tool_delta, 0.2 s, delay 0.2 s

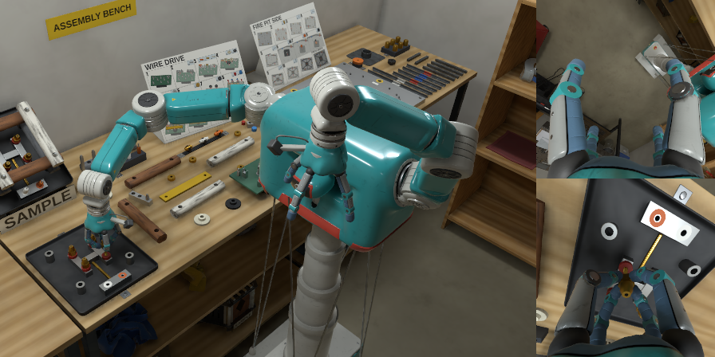R -390 1163 1150, 0 100 0, -90 0 -44, 16, tips 0 -15 122, 16 0 122, 0 15 122, -13 0 121. L 133 664 802, 0 100 0, -73 0 69, 126, tips 0 73 123, 73 0 123, 0 -73 123, -73 0 123. Base. Camera 1240, 4 62 79, 100 -6 0

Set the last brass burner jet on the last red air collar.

R499501504500500500485t500507496i487498493m501489494r506498497 L500500500 B500500500
